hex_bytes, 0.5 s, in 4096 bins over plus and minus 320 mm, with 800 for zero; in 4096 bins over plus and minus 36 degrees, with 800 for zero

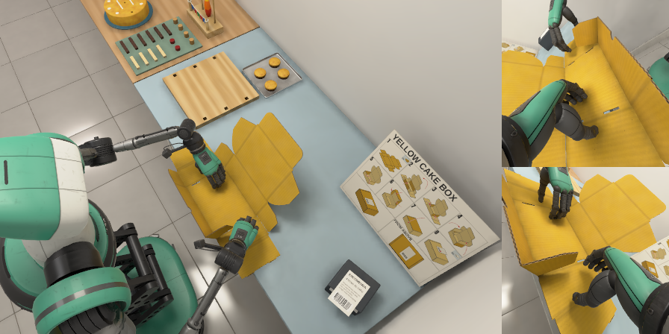R -41 1165 379, 2 99 14, 33 -14 94, 63, tips 15 8 124, 21 86 125, 4 86 125, -13 86 121, -28 88 109. L -165 1188 608, 1 100 0, -65 0 76, 63, tips 15 -7 124, 20 -86 125, 4 -85 125, -12 -86 122, -27 -88 109. Base. Camera 1965, 0 88 48, 100 1 0

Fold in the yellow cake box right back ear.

5F981480A9299EDA155968008008008008008008008008008008008008008008008008008008008008005528007F9800800800800800800800800800800800800800800800800
